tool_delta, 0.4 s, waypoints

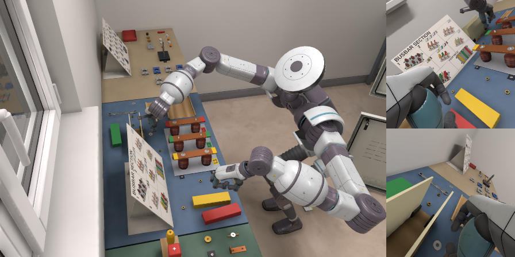R -208 1207 1376, -2 100 4, -29 -5 95, 13, tips 24 35 133, 26 82 135, 9 54 92. L 152 1097 863, 0 100 0, 98 0 -22, 6, tips 24 -39 133, 27 -78 135, 9 -54 93. Base. Camera 1262, 1 66 75, 100 -2 0

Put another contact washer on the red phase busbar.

R506497557500500500499t500500500i500500500m500500500 L500500500t500500500i500500500m500500500 B500500500
